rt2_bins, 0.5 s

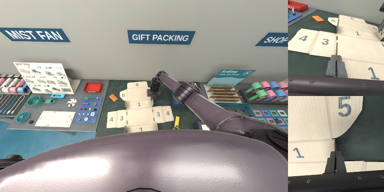R 523 -122 851, -15 8 -99, 1 -100 -8, 2. L 258 124 855, 92 -3 -40, 1 -100 9, 2. Base. Head -6 60. Camera 121 -5 1638, 49 -5 -87, -10 -99 0

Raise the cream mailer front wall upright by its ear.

0 114 125 136 143 85 130 255 128 127 128 128 128 128 254 128 128 128 128 128
